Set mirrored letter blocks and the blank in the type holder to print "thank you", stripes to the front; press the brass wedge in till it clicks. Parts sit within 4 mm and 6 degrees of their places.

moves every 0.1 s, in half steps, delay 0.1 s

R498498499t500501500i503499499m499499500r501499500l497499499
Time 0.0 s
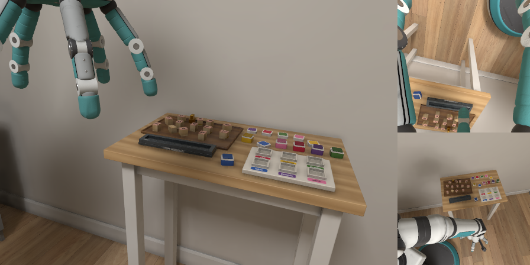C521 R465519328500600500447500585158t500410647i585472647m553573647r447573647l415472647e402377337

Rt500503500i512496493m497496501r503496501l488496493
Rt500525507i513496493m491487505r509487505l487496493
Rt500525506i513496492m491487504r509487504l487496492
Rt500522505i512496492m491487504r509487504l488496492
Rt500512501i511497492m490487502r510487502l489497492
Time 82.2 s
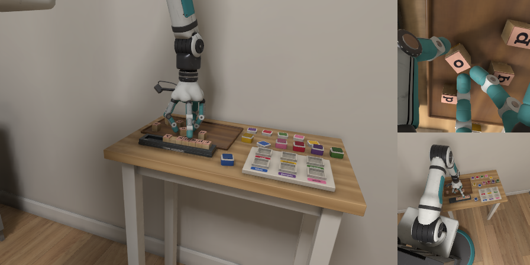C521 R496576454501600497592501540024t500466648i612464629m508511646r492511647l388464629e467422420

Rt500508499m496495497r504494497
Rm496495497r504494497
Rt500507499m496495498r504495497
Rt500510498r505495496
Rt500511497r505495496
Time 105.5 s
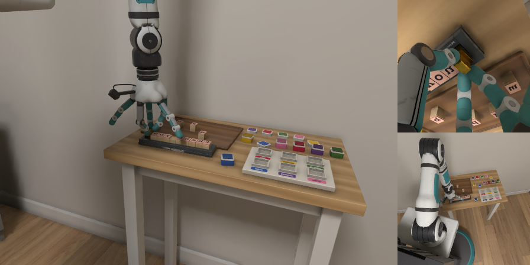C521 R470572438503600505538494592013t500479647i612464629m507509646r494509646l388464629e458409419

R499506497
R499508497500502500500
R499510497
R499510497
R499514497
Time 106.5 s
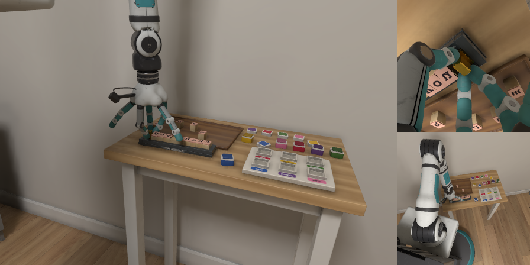C521 R470574438502600505538495592013t500477648i612464629m507508646r494509645l388464629e459411420

R499498497m493491494
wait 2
Rt500493499m503504500r496504501
R499500497
Rt500493498m503504500
Rt500492499m503504500r496504502
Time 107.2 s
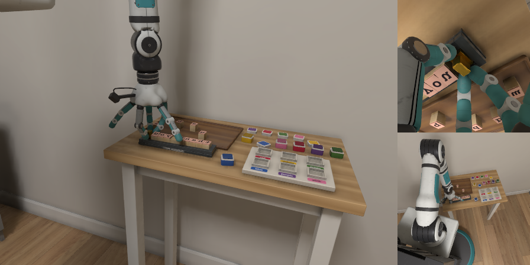C521 R470574438502600505539495592024t500470647i612464629m509512646r491512646l388464629e459411420

R501498498t500489500m502502500r498502501
Rt500490501m501501500r500501500
Rt500495501m500500501r501499500
Rt500500501m499500501
Rt500502500
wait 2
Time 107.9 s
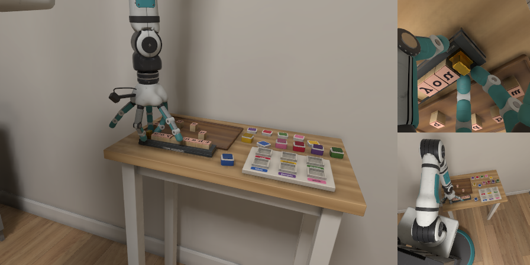C521 R470574438503600505538494592032t500461647i612464629m510514647r490514647l388464629e459411420

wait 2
R499482497
R499466497
R500458496
R501448494497498501500
R503428490496496502500
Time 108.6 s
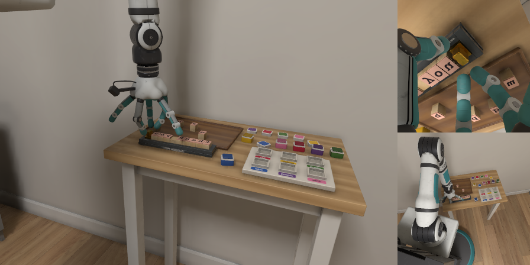C521 R470566438502600505538494592032t500461647i612464629m510514647r490513647l388464629e457403416

R511416481496494502500
R517416471496494502500
R524422463495494501500
R529428459495494501500
R525436461
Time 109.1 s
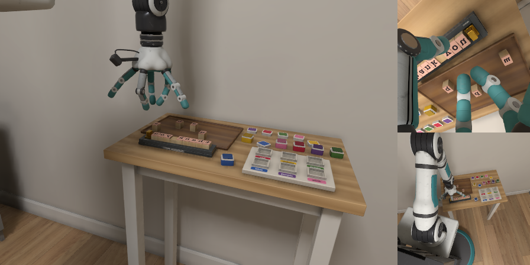C521 R474546431500600502533498594032t500461647i612464629m510514647r490513647l388464629e453386401

R520446466497498501500
R514464476497498501500
hold
hold
hold
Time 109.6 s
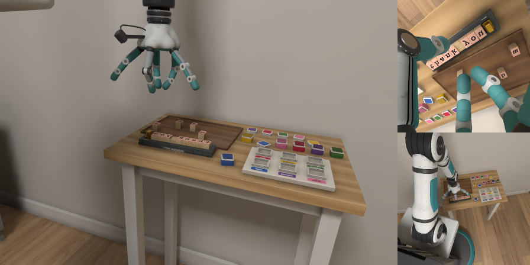C521 R478537425500600500532500595032t500461647i612464629m510514647r490513647l388464629e451381395

hold
hold
hold
hold
R501498498
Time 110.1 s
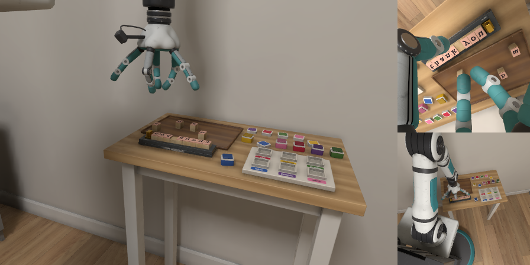C521 R478537425500600500531500595032t500461647i612464629m510514647r490513647l388464629e451381395

hold
hold
hold
hold
hold
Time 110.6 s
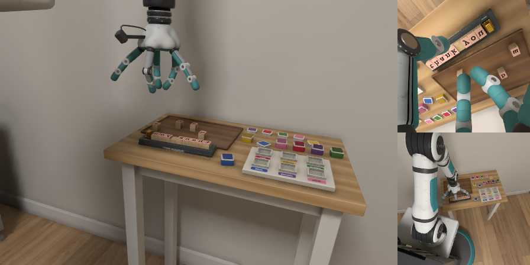C521 R478537425500600500531500595032t500461647i612464629m510514647r490513647l388464629e451381395

done
